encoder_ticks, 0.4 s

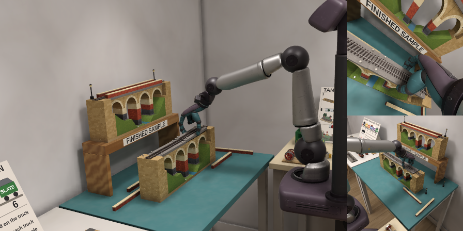R joints 2 9 -3 99 1 34 -1, 568 -16 177, 2 0 -100, 100 -6 2, 52, tips 16 10 124, 24 78 125, 6 77 125, -10 43 56, -22 42 51. Torso joints 530. Camera -161 1477 643, 46 -86 -23, -88 -46 -6
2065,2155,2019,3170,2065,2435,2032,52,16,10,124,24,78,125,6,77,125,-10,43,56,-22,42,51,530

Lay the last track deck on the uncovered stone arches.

2066,2158,2019,3178,2066,2424,2030,39,16,11,124,24,77,125,6,77,125,-10,42,56,-21,42,51,530
